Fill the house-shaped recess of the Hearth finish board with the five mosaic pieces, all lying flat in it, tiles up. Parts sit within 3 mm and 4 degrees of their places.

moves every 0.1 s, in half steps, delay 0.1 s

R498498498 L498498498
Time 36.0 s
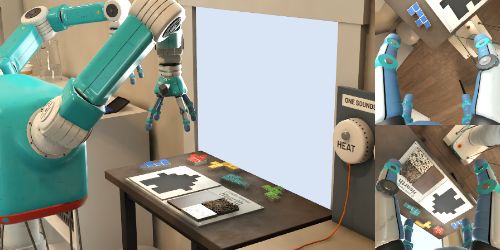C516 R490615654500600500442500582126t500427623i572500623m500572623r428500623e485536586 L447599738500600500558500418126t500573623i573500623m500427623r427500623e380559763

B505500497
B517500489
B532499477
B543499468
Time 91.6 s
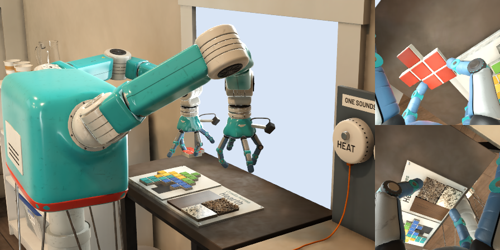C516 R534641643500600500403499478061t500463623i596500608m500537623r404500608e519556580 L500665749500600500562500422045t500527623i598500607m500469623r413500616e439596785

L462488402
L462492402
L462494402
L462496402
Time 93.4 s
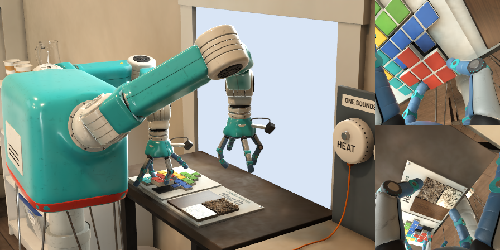C516 R534641643500600500403499478061t500463623i596500608m500537623r404500608e519557580 L478668692500600500563500423045t500527623i598500607m500469623r412500615e461599761

L498508502
L498506500
L498506500
L498508500
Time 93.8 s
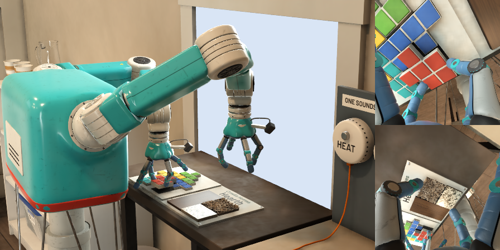C516 R534641643500600500403499478061t500463623i596500608m500537623r404500608e519557580 L478670692500600500563500423045t500527623i598500607m500469623r412500615e461600761

L498508500
L498508498
L498508498
L498508500
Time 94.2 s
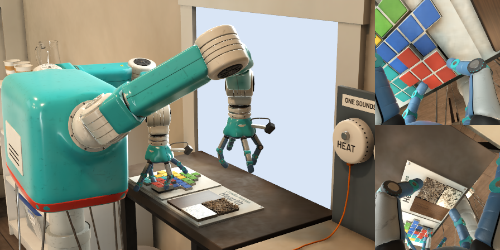C516 R534641643500600500403499478061t500463623i596500608m500537623r404500608e519557580 L478672692500600500563500423045t500527623i598500607m500469623r412500615e461602761

L498506500
L500504500
hold
L498498498
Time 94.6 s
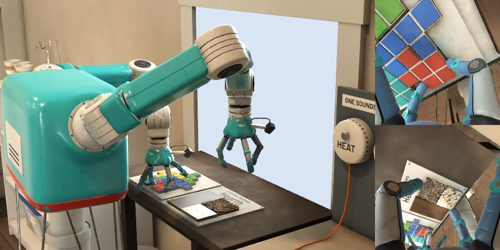C516 R534641643500600500403499478061t500463623i596500608m500537623r404500608e519557580 L478674693500600500563500423045t500527623i598500607m500469623r412500615e461603761

hold
hold
Lt500479491m500532485r496500497
Lt500492497m500513496r498500499
Lt500501500m500499500r501500500
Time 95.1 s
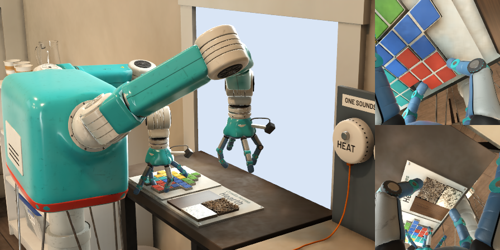C516 R534641643500600500403499478061t500463623i596500608m500537623r404500608e519557580 L478674692500600501563500423046t500528623i598500607m500469623r410500614e461603760

Lt500502500m500498500r502500501
Lt500503500m500497500r501500501
Lt500503500m500497500
Lt500508500i499500501m500494500r496500497
Lm500493500r495500496
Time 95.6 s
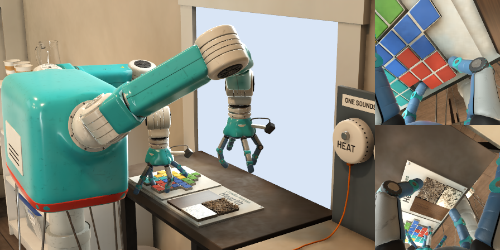C516 R534641643500600500403499478061t500463623i596500608m500537623r404500608e519557580 L478674692500600500563500423053t500531623i598500607m500465623r411500615e461603760

Lt500507500
Lt500502500i499500501m500495500
Lr496500497
Lt500498500m500502500r497500497
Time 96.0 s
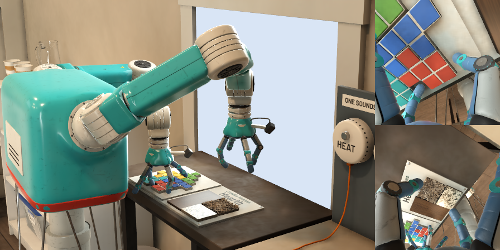C516 R534641643500600500403499478061t500463623i596500608m500537623r404500608e519557580 L478674692500600500563500423066t500538623i597500608m500460623r407500611e461603760

Lt500492498i499500502m500512498r499500499
Lt500486497i497500503m500521495r502500501
Lt500501500i500500501m500501500r497500497
Lt500508502m500493502r497500497
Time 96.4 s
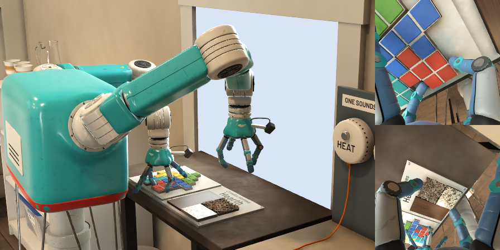C516 R534641643500600500403499478061t500463623i596500608m500537623r404500608e519557580 L478674692500600500563500423049t500531622i595500609m500469621r409500613e461603760

L498482500t500519501m500481501r493500494
L498464500t500523500m500476500
L498440504t500520500i502500498m500480500r497500497
L494422508498500500500t500511500i502500498r499500499
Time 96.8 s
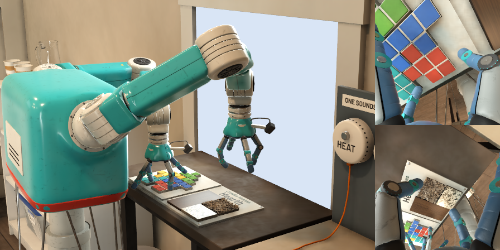C516 R534641643500600500403499478061t500463623i596500608m500537623r404500608e519557580 L477669693500600500563500423088t500551623i595500610m500450623r404500609e461601761

L488410522
L480404536
L474404550
L468412560
